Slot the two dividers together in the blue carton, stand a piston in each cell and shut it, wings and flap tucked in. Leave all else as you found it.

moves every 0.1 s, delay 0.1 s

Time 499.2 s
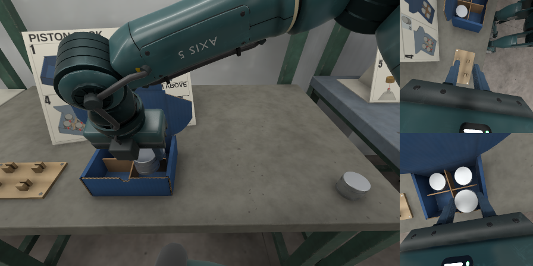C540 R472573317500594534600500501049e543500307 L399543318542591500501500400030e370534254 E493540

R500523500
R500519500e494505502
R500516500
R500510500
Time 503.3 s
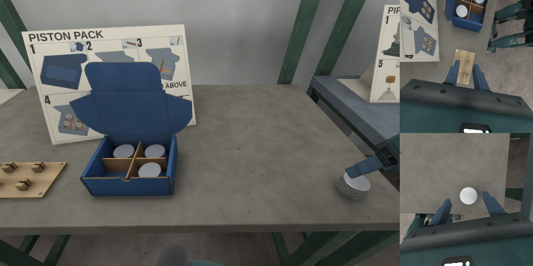C540 R583575310492594533598500522072e632557242 L399543318543590500501500400030e370533255 E493540

hold
hold
R499504502
R498510504
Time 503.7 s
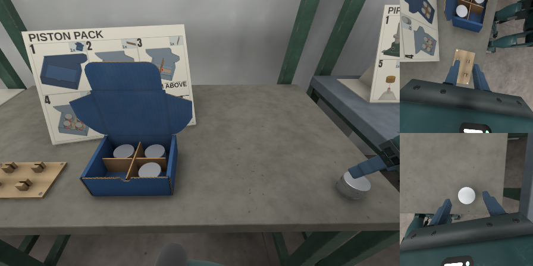C540 R584575310493594533598500521072e632557242 L399543318543591500501500400030e370533255 E493540

R497516504
R498520503500500500494
R499521502e498508493
R500519500
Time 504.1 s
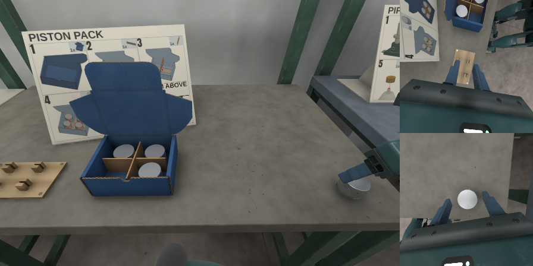C540 R583582311493594533598500521066e632557240 L399543318543591500501500400030e370533255 E493540

R500513500
R500507500
R500503500
hold
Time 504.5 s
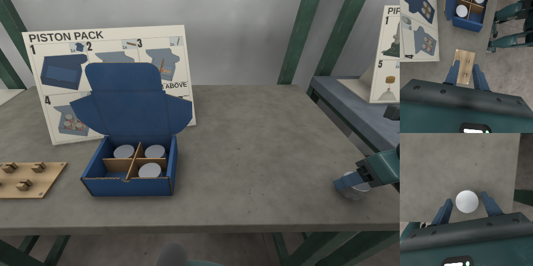C540 R583588311493594533598500522066e632559238 L399543318543591500501500400030e370534254 E493540

hold
R500500500500500500460
R500500500500500500460
R500500500500500500460
R500500500500500500460
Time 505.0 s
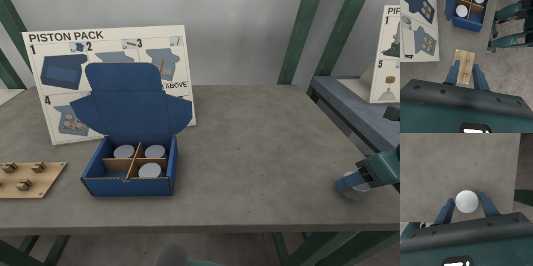C540 R583588311493594533598500522053e632559238 L399543318543591500501500400030e370534254 E493540

R500500500500500500490
R500500500500500500490
R500500500500500500490
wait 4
R500496500
R500491500
R499480500
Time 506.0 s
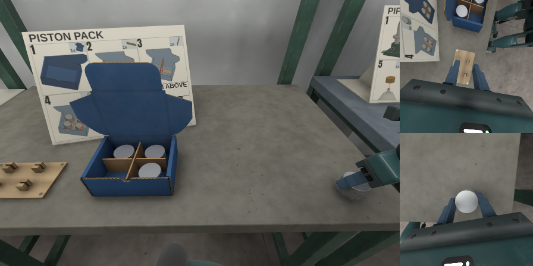C540 R583587311493594533598500522049e632559238 L399543318542591500501500400030e370534254 E493540

R496470501
R488465503500501500500
R478466505
R467472508500501500500
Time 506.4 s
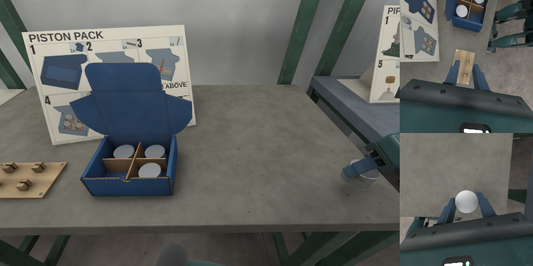C540 R581576312493594533598500521049e633553245 L399543318542591500501500400030e370534254 E493540

R458479510500502500500
R453487512
R451493512500502501500e481448544
R449497512500502501500e473448544
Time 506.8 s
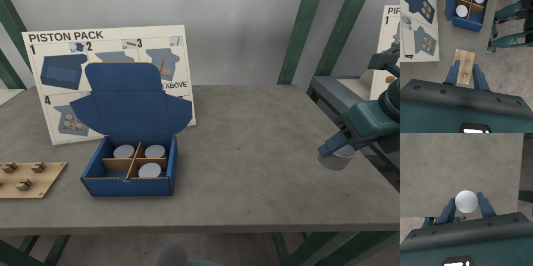C540 R564566316495594533598499518049e631533263 L399543318542591500501500400030e370534254 E493540

R450499512501502501500e467455542
R450500512501502501500e461461541
R449499512500502501500e456465540
R448499512500502501500e452471537
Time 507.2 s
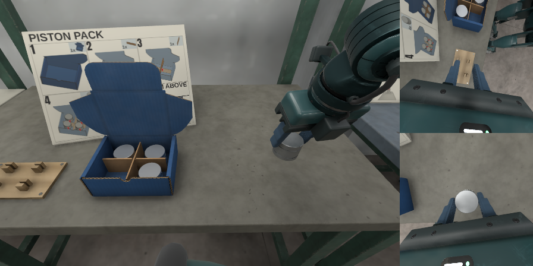C540 R542566321495594534599500515049e616512283 L399543318542591500501500400030e370534254 E493540

R449499512501502501500e450477533
R450499509501502501500e449482528
R451499504500502501500e450484523
R453500494500502501500e452486517
